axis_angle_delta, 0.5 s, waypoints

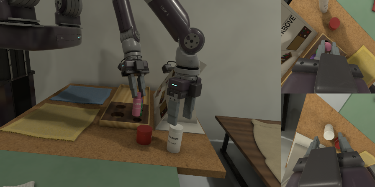R 583 -280 899, 1 0 -100, -71 -70 -1, 64. L 448 -138 914, 24 -43 -87, -86 -50 2, 23. Base. Camera 471 -805 1134, -2 95 -31, 100 5 8

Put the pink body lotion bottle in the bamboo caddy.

right position: -0.1 0.0 0.1
left position: 0.3 -0.1 -0.9; rotation: -0.25 -0.83 0.49 0.4; gripper: 1.7
base: 0.0 0.0 0.0
